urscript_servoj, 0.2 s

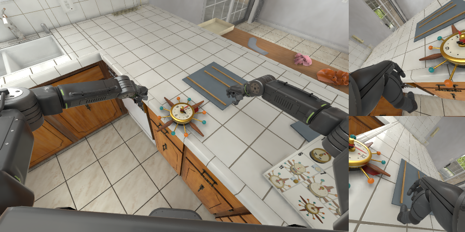R joints 67 43 -82 69 74 -39 5, 650 -250 125, 0 0 -100, 92 39 0, 15, tips 14 20 91, 14 58 92, 5 36 62, -9 34 55, -18 32 50. L joints 77 41 -101 84 50 -41 54, 620 190 123, 0 0 -100, -98 18 0, 25, tips 13 -13 91, 13 -66 91, 5 -36 62, -8 -33 55, -18 -33 50. Torso joints 932. Base. Head 4 53. Camera 129 5 673, 59 4 -80, 6 -100 0
servoj([1.1674, 0.7478, -1.4376, 1.1964, 1.2954, -0.6838, 0.0841]) # right
rq_move(207) # right
set_thumb([0.014, 0.020, 0.091]) # right
set_index([0.014, 0.058, 0.092]) # right
set_middle([0.005, 0.036, 0.062]) # right
set_ring([-0.009, 0.034, 0.055]) # right
set_little([-0.018, 0.032, 0.050]) # right
servoj([1.3389, 0.7234, -1.7689, 1.4690, 0.8711, -0.7243, 0.9441]) # left
rq_move(176) # left
set_thumb([0.013, -0.013, 0.091]) # left
set_index([0.013, -0.066, 0.091]) # left
set_middle([0.005, -0.036, 0.062]) # left
set_ring([-0.008, -0.033, 0.055]) # left
set_little([-0.018, -0.033, 0.050]) # left
set_torso([0.932])
set_base([0.000, 0.000, 0.0000])
set_head([0.0632, 0.9312])

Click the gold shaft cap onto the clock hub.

servoj([1.1673, 0.7471, -1.4375, 1.1944, 1.2964, -0.6837, 0.0824]) # right
rq_move(206) # right
set_index([0.014, 0.059, 0.091]) # right
set_ring([-0.009, 0.034, 0.056]) # right
servoj([1.3414, 0.7712, -1.7712, 1.4648, 0.9092, -0.6941, 0.8836]) # left
set_little([-0.018, -0.032, 0.050]) # left
set_base([0.000, 0.000, -0.0001])
